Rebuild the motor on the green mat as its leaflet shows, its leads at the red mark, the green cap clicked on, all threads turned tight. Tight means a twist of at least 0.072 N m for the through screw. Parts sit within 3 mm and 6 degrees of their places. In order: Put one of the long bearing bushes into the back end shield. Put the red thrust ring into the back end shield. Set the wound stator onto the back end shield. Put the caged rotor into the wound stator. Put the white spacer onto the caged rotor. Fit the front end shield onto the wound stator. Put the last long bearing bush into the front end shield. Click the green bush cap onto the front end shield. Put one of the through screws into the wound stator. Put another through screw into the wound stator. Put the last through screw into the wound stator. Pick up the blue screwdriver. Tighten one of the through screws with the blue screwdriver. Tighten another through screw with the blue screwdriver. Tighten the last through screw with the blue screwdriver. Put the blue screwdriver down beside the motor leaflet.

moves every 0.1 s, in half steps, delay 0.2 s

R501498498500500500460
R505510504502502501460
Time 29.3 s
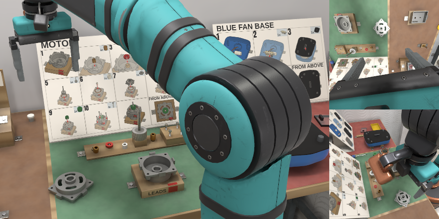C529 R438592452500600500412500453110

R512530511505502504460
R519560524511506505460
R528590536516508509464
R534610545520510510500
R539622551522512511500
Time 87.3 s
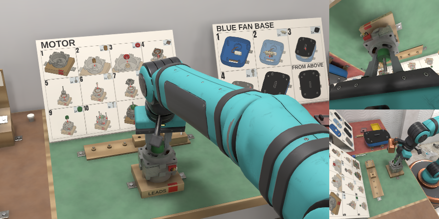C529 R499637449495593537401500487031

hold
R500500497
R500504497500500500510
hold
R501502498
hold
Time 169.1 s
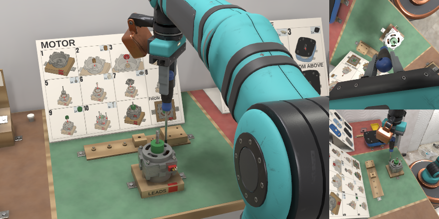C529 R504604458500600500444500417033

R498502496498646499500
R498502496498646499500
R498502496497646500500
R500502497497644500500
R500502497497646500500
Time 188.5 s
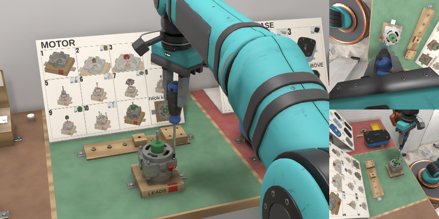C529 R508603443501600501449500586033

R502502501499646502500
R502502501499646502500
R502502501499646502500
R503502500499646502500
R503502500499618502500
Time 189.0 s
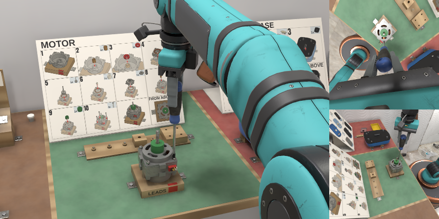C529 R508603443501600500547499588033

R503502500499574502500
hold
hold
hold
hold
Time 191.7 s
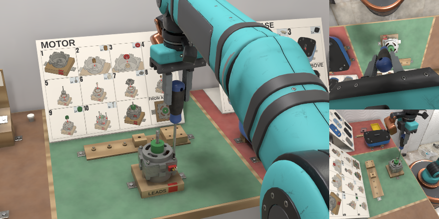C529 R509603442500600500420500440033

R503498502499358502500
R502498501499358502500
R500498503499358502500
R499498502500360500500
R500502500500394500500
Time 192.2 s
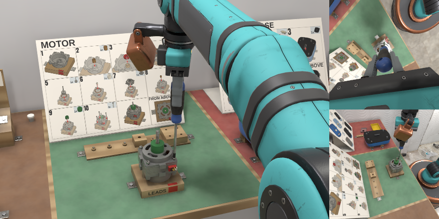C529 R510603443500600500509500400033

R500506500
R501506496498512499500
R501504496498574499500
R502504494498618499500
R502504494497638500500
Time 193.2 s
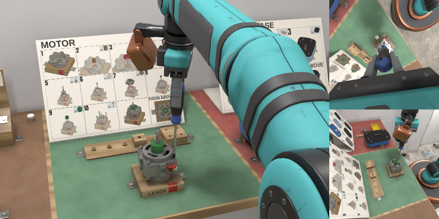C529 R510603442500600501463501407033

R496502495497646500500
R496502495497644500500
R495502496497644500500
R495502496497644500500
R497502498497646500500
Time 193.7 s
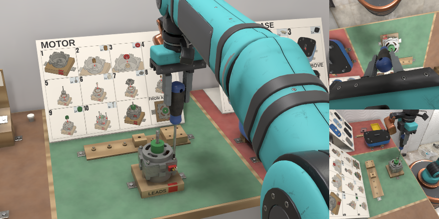C529 R509603442500600501402500482033

R497502498497646500500
R497502500497646500500
R497502500497646500500
R497502500499646502500
R500502500499646502500
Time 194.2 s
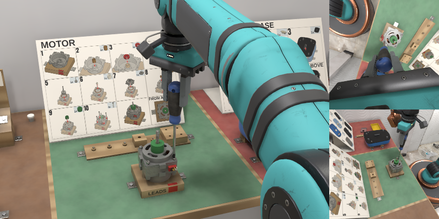C529 R509603442500600501433500574033

R500502500499646502500
R502502501499646502500
R502502501499646502500
R502502501499644502500
R503502500499644502500
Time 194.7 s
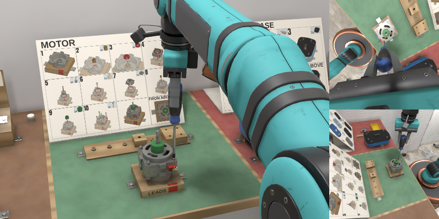C529 R508603443501600501528499596033

R503502500499616502500
R503502500499574502500
hold
hold
hold
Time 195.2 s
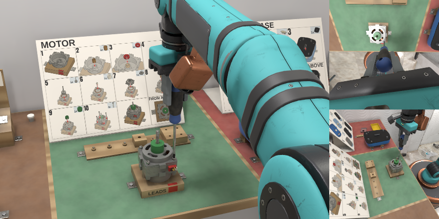C529 R509603443500600500589500546033

hold
R500498497
R500494497500494500500
R500494497500456500500
R498494496499412502500
R498494496499376502500
R496496495500362500500
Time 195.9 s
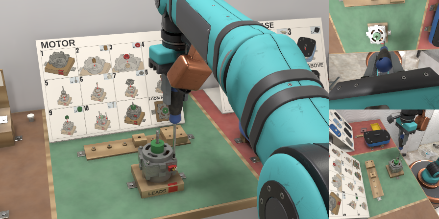C529 R509603443500600500584500554033

R499498494500358500500
R499498494502356501500
R500498493500356500500
R500498493500358500500
R500498493500358500500
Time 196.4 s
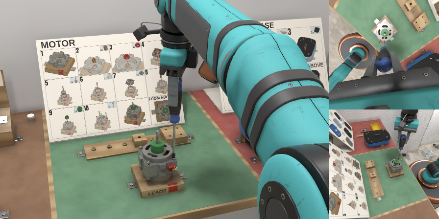C529 R508603443500600500502500600033

R502498494500358500500
R504498495499356502500
R504498495499356502500
R504498495499356502500
R504498495500358500500
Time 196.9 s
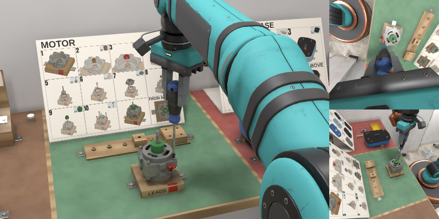C529 R509603442500600500416500555033

R505498496500358500500
R505498496500358500500
R506498499498356499500
R504498498498356499500
R503498500498356499500
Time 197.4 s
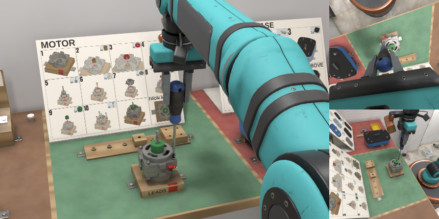C529 R509603442500600501409500458033

R503498500499358502500
R503498502499358502500
R503498502497358500500
R500498503498356499500
R499498502498360499500
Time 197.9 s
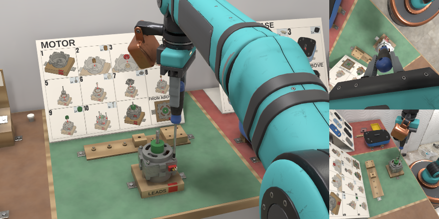C529 R510603442500600500488500401033

R500502500500394500500
R501506498
R502506497500512500500
R501504496498574499500
R501504496497618500500
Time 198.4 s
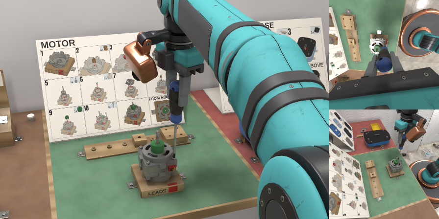C529 R510603443500600501560501420033

R500502493497638500500
R500502493497644500500
R499502492498646499500
R498502493498646499500
R498502493498646499500
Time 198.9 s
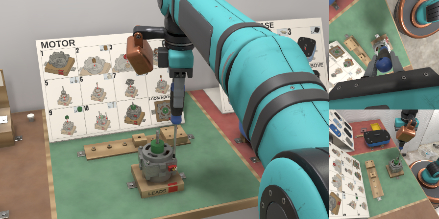C529 R510603443500600501483501401033

R498502493497644500500
R496502495497644500500
R496502495497646500500
R495502496497646500500
R497502498497646500500
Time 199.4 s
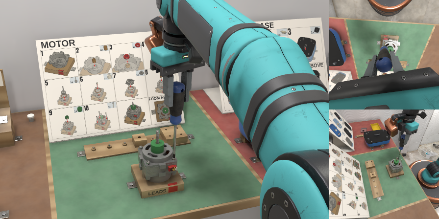C529 R509603442500600501407500463033

R497502498497644500500
R497502498497646500500
R497502498499646502500
R497502500499646502500
R499502502497644500500
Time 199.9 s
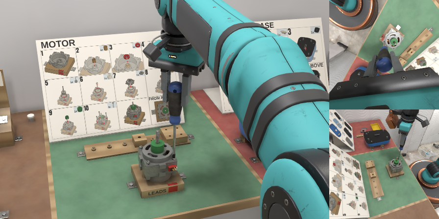C529 R509603442500600501420500559033

R499502502497644500500
R499502502497646500500
R500502500499646502500
R502502501499646502500
R503502500499646502500
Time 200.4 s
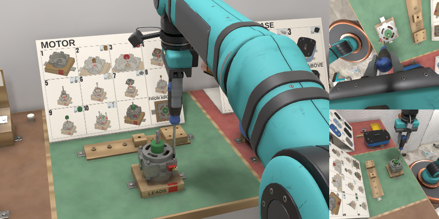C529 R508604443501600500508500600033

R504502501499644502500
R503502500499618502500
R503502500499574502500
R501502498
hold
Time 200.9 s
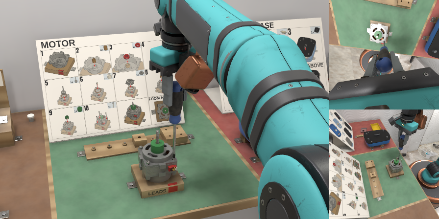C529 R509604443500600500586500551033

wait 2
R500498497
R500494497498494499500
R500494497500456500500
R498494496499412502500
R498494496499376502500
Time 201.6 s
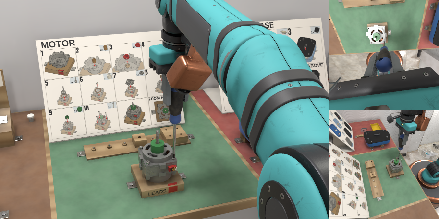C529 R509603444500600500589500546033

R496496495500362500500
R498498493500356500500
R499498494500356500500
R500498493500356500500
R502498494500358500500
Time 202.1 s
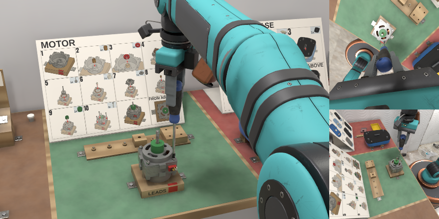C529 R508603443500600500522500597033

R502498494500358500500
R502498494499358502500
R502498494499356502500
R504498495499356502500
R504498495499356502500
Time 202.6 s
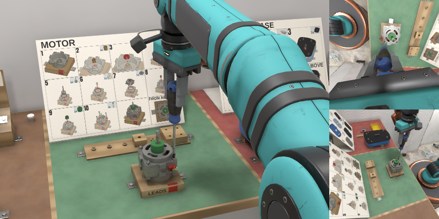C529 R508603442500600500429500571033

R505498496499358502500
R505498496500358500500
R505498496500358500500
R504498498500356500500
R503498500499356502500
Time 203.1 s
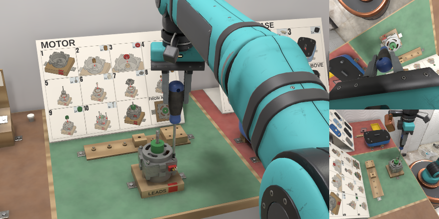C529 R509603442500600500403500477033

R504498501497356500500
R504498501499358502500
R503498500500358500500
R502498501500356500500
R500498500498356499500
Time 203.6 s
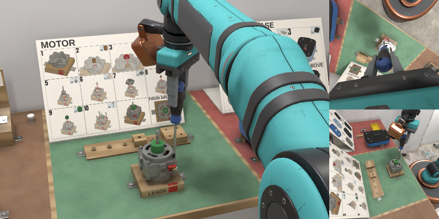C529 R510603442500600500469500405033

R500498503498360499500
R500502500497394500500
R500506500
R500506497500512500500
R501504496498576499500
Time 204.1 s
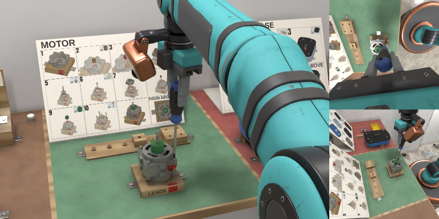C529 R510603443500600500557500418033

R502504494498620499500
R502504494497640500500
R500502493498644499500
R499502492498644499500
R498502493498644499500
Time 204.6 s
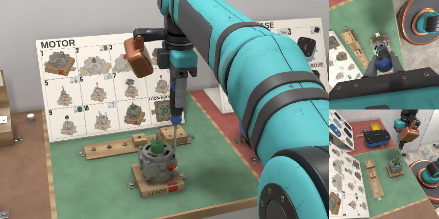C529 R510604443500600500503500400033

R498502493498644499500
R498502493497646500500
R496502495497646500500
R496502495497646500500
R496502495497644500500
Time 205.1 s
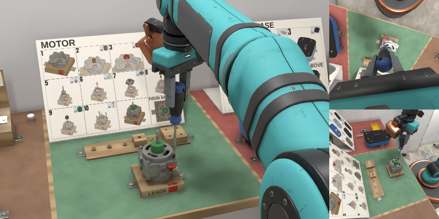C529 R509604442500600500417500445033

R495502496497644500500
R497502498497644500500
R496502499497646500500
R497502500497646500500
R497502500498646499500
